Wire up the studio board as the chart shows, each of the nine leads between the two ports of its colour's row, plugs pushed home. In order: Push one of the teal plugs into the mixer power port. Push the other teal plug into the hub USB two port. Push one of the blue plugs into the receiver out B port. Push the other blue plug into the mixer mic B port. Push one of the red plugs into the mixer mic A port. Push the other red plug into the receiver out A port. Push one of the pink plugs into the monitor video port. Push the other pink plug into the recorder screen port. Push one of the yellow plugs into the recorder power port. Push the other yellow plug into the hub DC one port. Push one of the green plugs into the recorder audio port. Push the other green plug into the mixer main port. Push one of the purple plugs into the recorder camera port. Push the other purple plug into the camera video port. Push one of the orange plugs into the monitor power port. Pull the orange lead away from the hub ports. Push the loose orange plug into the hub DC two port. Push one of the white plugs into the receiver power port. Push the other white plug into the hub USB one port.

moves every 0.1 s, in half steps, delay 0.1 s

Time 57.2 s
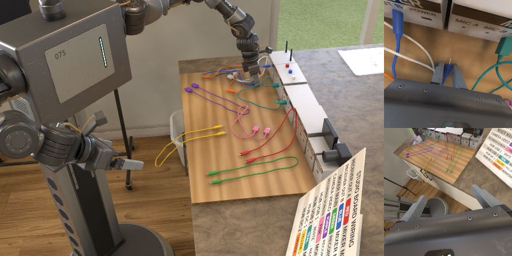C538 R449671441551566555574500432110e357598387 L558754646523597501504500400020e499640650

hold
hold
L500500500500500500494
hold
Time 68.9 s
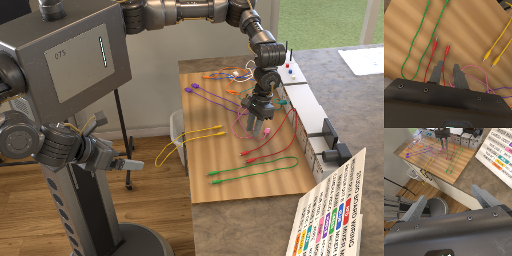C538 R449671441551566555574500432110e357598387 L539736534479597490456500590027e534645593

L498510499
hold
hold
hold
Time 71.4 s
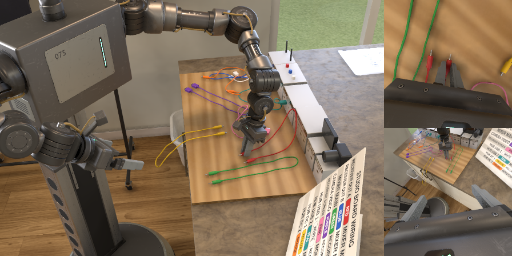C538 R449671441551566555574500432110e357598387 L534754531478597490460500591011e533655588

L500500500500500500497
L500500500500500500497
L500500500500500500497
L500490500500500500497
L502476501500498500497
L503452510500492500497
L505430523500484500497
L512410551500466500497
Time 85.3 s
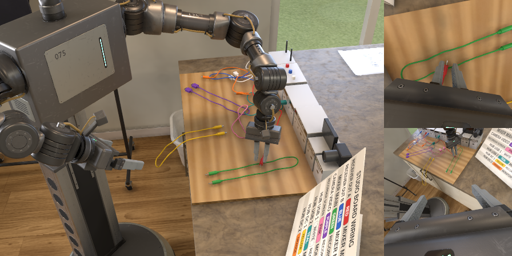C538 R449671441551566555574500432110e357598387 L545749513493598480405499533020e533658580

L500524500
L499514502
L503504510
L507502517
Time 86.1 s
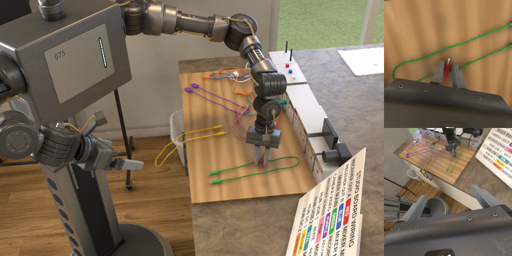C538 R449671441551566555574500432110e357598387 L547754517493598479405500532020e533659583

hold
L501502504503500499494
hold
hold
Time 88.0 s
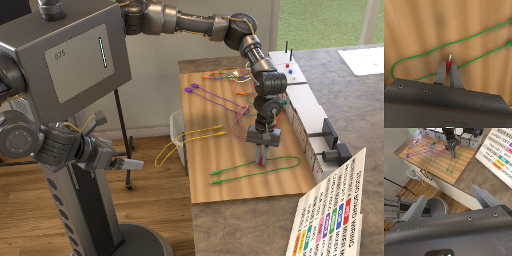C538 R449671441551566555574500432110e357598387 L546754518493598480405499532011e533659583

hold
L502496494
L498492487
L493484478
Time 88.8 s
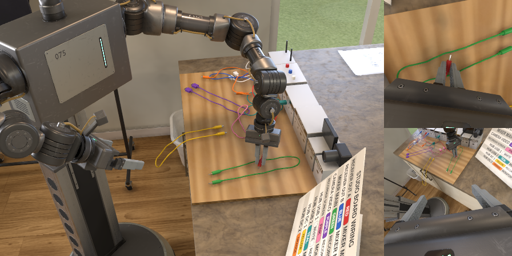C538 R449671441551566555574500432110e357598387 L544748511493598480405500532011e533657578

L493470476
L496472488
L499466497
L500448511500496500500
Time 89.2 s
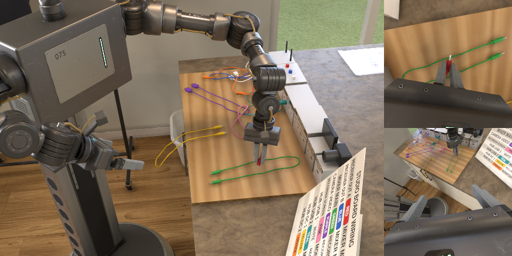C538 R449671441551566555574500432110e357598387 L543741507493598480405500532011e534654577

L501424528500490500500
L505402559500482500500
L509390590499472502500e494430602
L512392621499462502500e481416627
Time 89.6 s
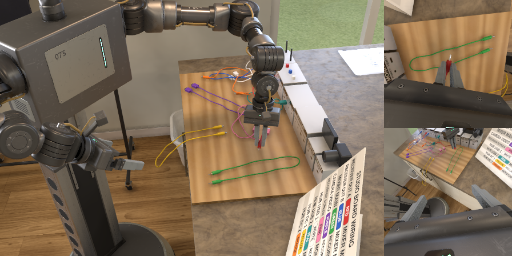C538 R449671441551566555574500432110e357598387 L544723518496598479402500520011e534643591

L512402640499454502500e464426638
L512426646499452502500e453458640
L513448649499450502500e440478634
L514472647499450502500
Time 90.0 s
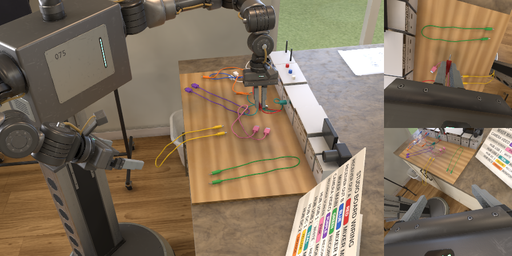C538 R449670441551566555574500432110e357598387 L547706547503597477401500487011e525633619

L514490645500452500500
L514498647500452500500
L513502644500452500500
L514502647500450500500
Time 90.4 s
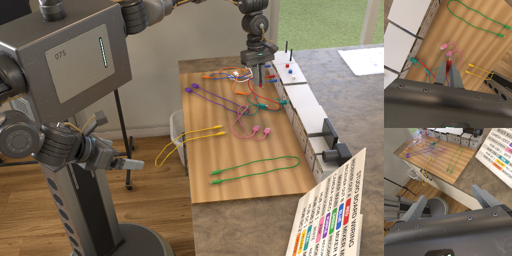C538 R449671441551566555574500432110e357598387 L550705577510597479411499454011e509635641

L514500645501452498500
L514500645501452498500
L513500644500452500500e424490554
L514500647500450500500e430468543
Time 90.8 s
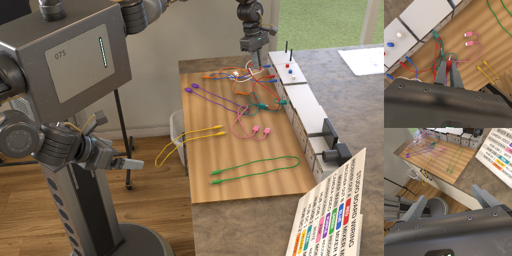C538 R449670441551566555574500432110e357598387 L553705607517597483432499426011e493636654

L514500645501450498500e439456536
L515498643501452496500e451468525
L515496643501452496500
L513500643501452498500
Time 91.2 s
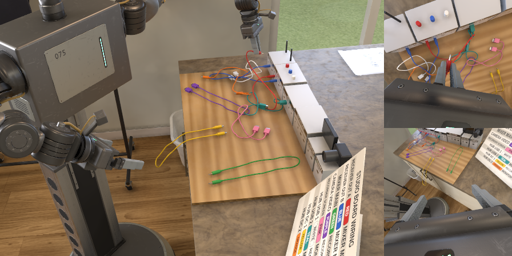C538 R449670441551566555574500432110e357598387 L556705637523597490462499407011e482629660

L514502645501452498500
L514502641501454498500
L515502632501456498500
L513512607503464499500
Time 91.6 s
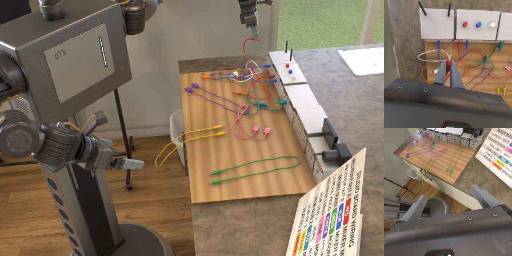C538 R449671441551566555574500432110e357598387 L559705666526597497494499400011e481628661

L513524579503474499500
L513546543502486501500e525522490
L513566517500494500500e525528490
L516580503e528534487
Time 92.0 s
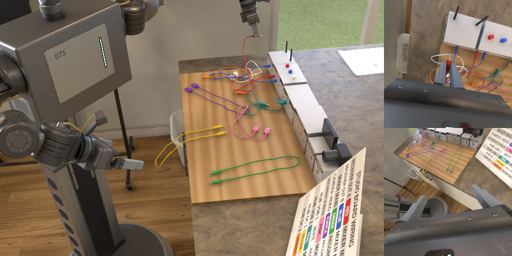C538 R449671441551566555574500432110e357598387 L561714678526597501507499400011e486631658

L515588501e531530483
L516592497
L513590498
L513584498
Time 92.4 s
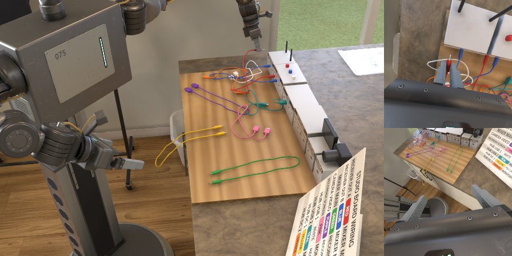C538 R449671441551566555574500432110e357598387 L564732678526597501507499400011e494637654

L511572500
L509550499
L505532498
hold
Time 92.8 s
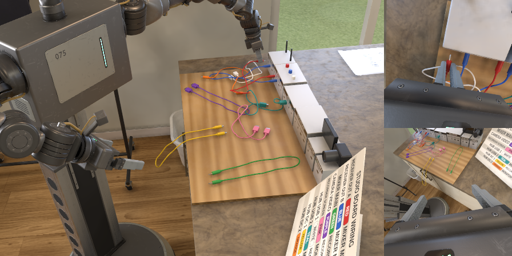C538 R449671441551566555574500432110e357598387 L566744678526597501507499400011e501641649

L498504499
hold
hold
hold
hold
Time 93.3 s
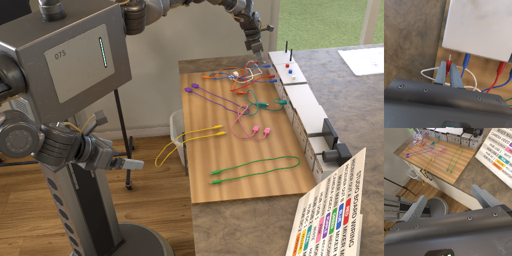C538 R449671441551566555574500432110e357598387 L566744678526597501507499400011e501642648

hold
L499500497
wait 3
L502500501500500500490
L504498499
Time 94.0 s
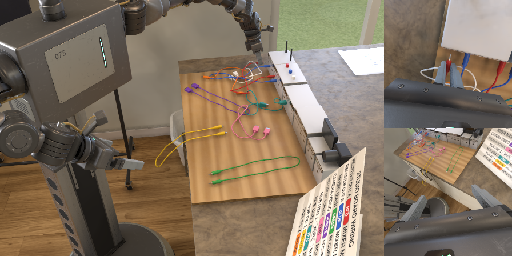C538 R449671441551566555574500432110e357598387 L566744678526597501507499400011e501642648

L508498501
L511498500
L511500500
L510500501
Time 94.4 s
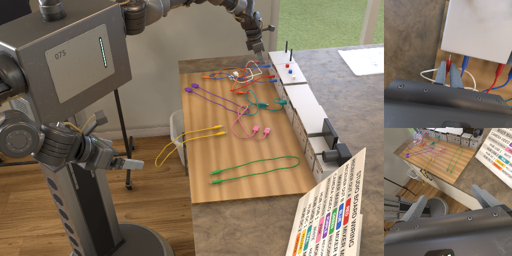C538 R449671441551566555574500432110e357598387 L568744678526597501507499400011e503642647

L510500501
L511500500
L515500501
L516502502
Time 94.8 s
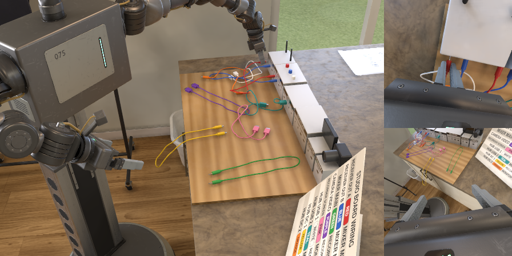C538 R449670441551566555574500432110e357598387 L569744678526597501507499400011e505643645

L516502502
L515502501
L516502502
L521502501
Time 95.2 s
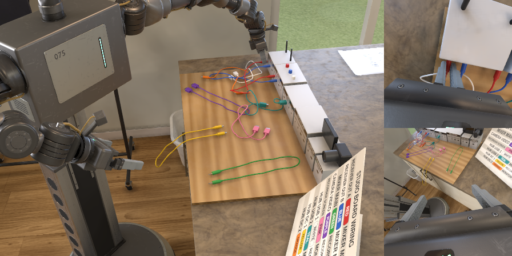C538 R449671441551566555574500432110e357598387 L571744678525597501507499400011e507645643

L523502502
L527502503
L528502504e503516492
L504504501500500500500
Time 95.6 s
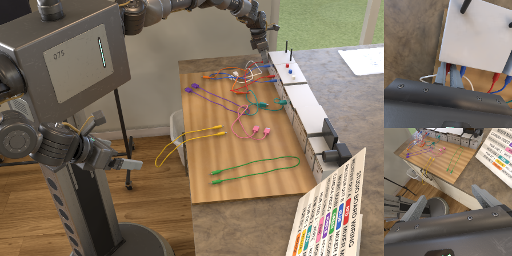C538 R448670441551566555574500432110e357598387 L572744678524597500507499400011e508647641

L504504501501500496500
hold
hold
hold
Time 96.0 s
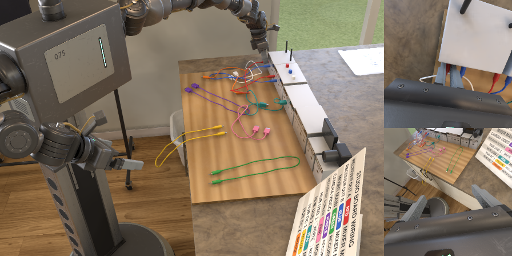C538 R449671441551566555574500432110e357598387 L572744678525597501507499400011e507646642

L506502500
R504500501
L503502499501498496500
L496502499
L494502498501500498500
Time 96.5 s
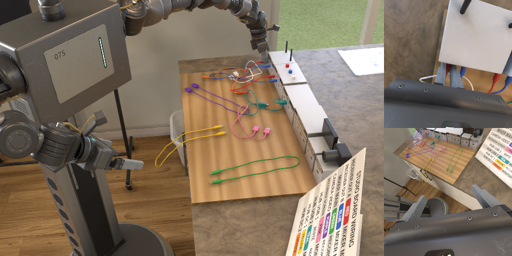C538 R449671441551566555574500432110e357598387 L572744678526596502508500400011e506645644

R500500500
L494500498
hold
hold
L498498499500500500500
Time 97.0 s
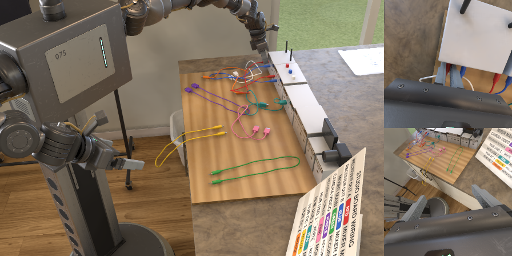C538 R449671441551566555574500432110e357598387 L572744678527596502507500400011e505644644

hold
hold
hold
L498498499
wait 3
L498498499500500500510
L498498499500500500508
hold
hold
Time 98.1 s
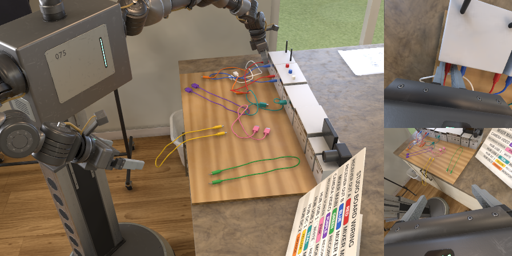C538 R449671441551566555574500432110e357598387 L572744678527596502508500400021e505644644

hold
L500492500
L496482501499500502500
L485464499
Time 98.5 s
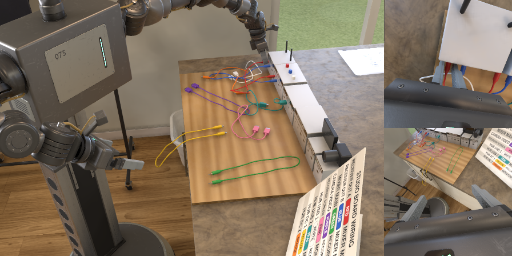C538 R449671441551566555574500432110e357598387 L572743678527596502508500400019e505643645

L475448498499500502517
L469450480500496500500
L468466459500490500500
L475484427499482502500
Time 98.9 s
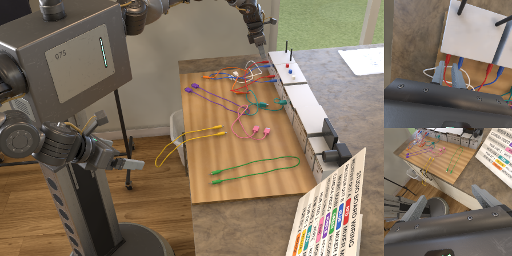C538 R449671441551566555574500432110e357598387 L567734676527596503510500400027e495636653

L483496397499474502500
L488500371499468502500
L489500356499464502500
L490500354499464502500
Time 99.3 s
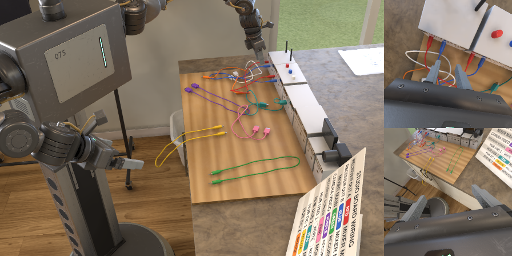C538 R449671441551566555574500432110e357598387 L563733654525597507529500404036e493635654

R500500500 L489500352499464502500
L488502354497464501500
L489502352497462501500
L489502352499462502500
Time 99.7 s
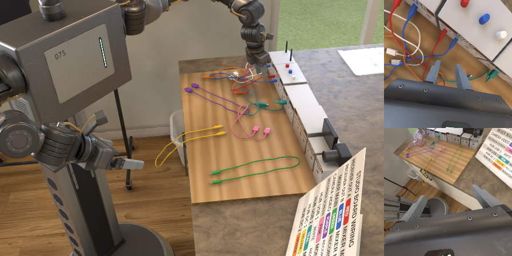C538 R449671441551566555574500432110e357598387 L561733624522597513552499415036e504638646

L489500350499462502500e584524411
L489500352499462502500e582520400
L488500354499462502500e580510386
L485502350499462502500e581492367
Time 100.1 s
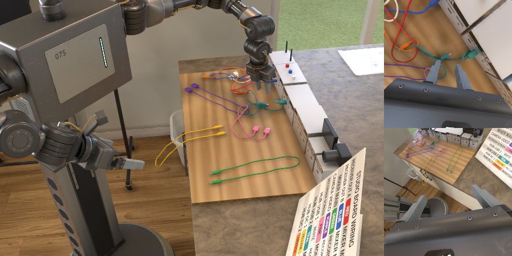C538 R449671441551566555574500432110e357598387 L558733593517597517573499432036e521642625

L488500354499462502500e572474356
Re500498500 L490502365499464502500e556468359
L489508386500470500500e541474372
L491514418500478500500e523490406
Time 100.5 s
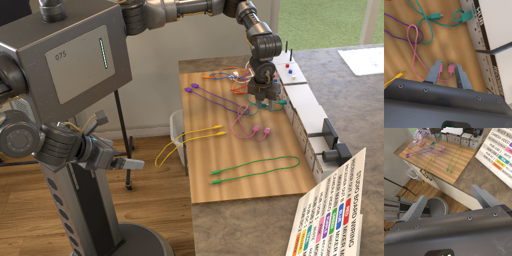C538 R449671441551566555574500432110e357598387 L556734564511597521588500453036e533637597

L496516452500486500500
L497516478
L500514494
hold
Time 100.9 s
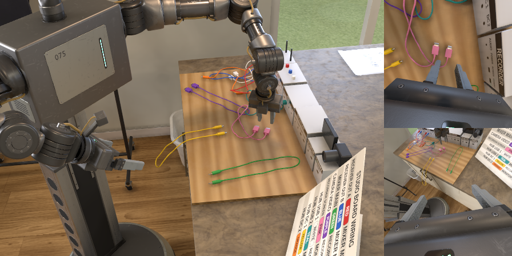C538 R449671441551566555574500432110e357598387 L555737555510597522592500460036e535638589

L500502500498500499500
hold
hold
hold
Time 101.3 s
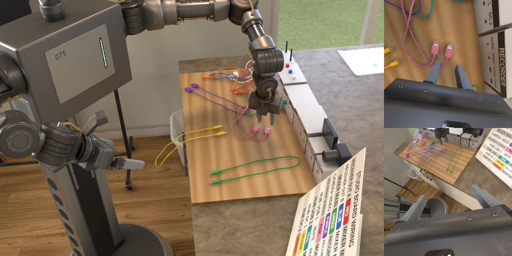C538 R449671441551566555574500432110e357598387 L555737555510597521592499460036e535639589

L504506512
L509514522502498501500
L512526527
L511538523
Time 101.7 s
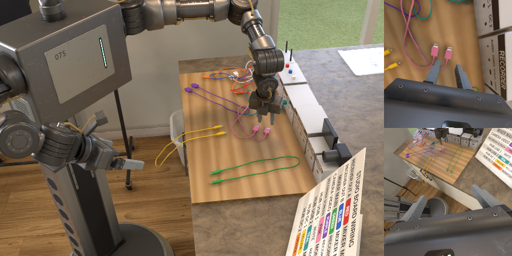C538 R449671441551566555574500432110e357598387 L556739557509597522592500461036e534640591

L507548515
L504554508
L501550503
L500540500500500500500
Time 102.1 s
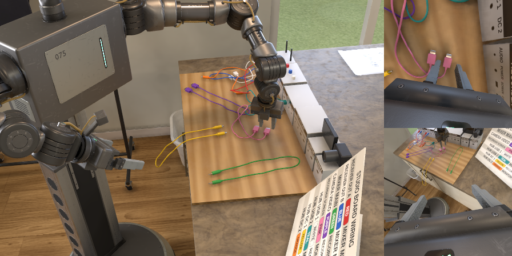C538 R449671441551566555574500432110e357598387 L558749560509597522592500461036e534646590

L498524499
L499512502500498500494
hold
L500502500500500500500
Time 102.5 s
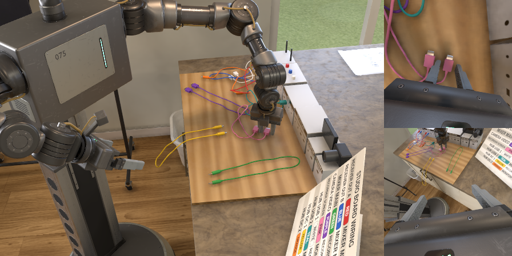C538 R449671441551566555574500432110e357598387 L558754560509597522592500462032e534649588

L501500498500500500494
hold
L500500500500500500494
hold
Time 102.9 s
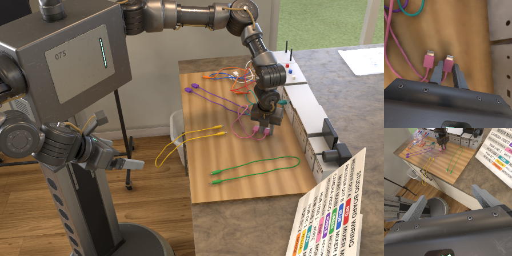C538 R449671441551566555574500432110e357598387 L558754560509597522593501462021e534649588

L498500499500500500494
hold
L500500500
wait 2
L500498500
L500488500
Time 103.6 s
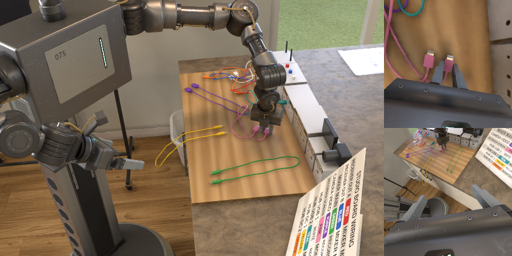C538 R449671441551566555574500432110e357598387 L558754560509597523592501462020e534649588

L501472498500502500500
L503446491500508500500e503462503
L507424475500516500500
L517416445500534500500
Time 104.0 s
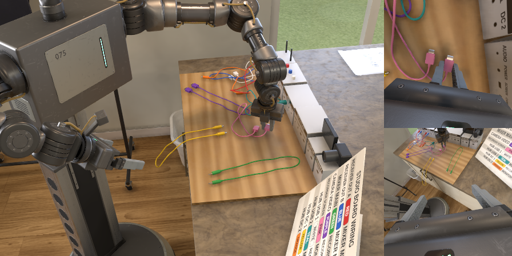C538 R449670442551566555574500432110e357598387 L559744558510597521590500457021e535642589

L526426416502552501500
L536450386503570499500
L542474369503580499500
L544490363501586498500e499488402
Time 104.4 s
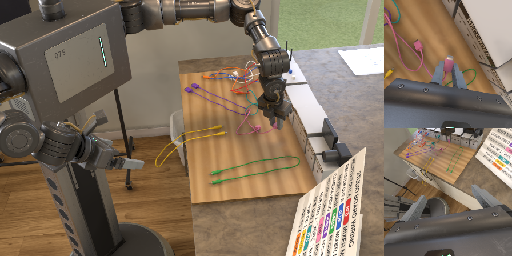C538 R449671441551566555574500432110e357598387 L565733537519597516562501421020e536636575

Re497500501 L543498367499584497500e494492409
L537504390499570497500e493498423
L533510414499554497500
L530522451499534497500
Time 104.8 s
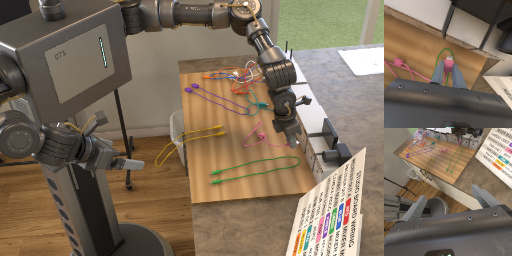C538 R449670441551566555574500432110e358598387 L573734513525597505516501401020e534635558

L528536476498518499500
L527544495
L523542502e497548490
L518532504
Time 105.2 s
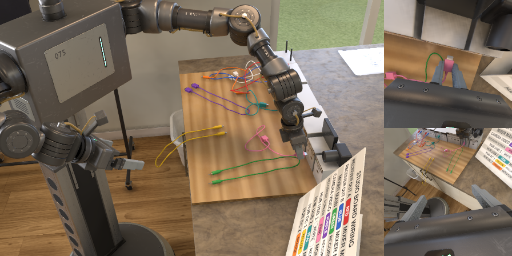C538 R449671441551566555574500432110e357598387 L579741510525597502508500400020e533643553

L509520503
L504506499
hold
L500500500
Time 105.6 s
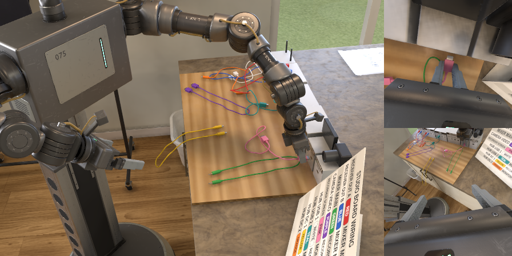C538 R449671441551566555574500432110e357598387 L580744510526597502508500400020e533646552

hold
hold
L502500501500500500490
L504500501
L506500502
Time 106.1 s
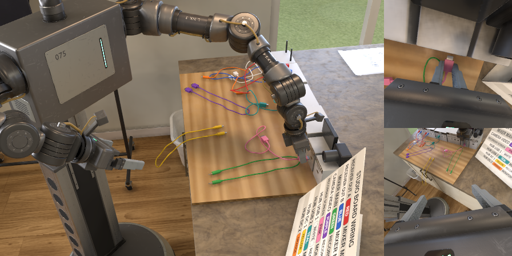C538 R449671441551566555574500432110e357598387 L580744510526597502508500400020e533646552

L508500501
L511500500
L511500500
L510500501
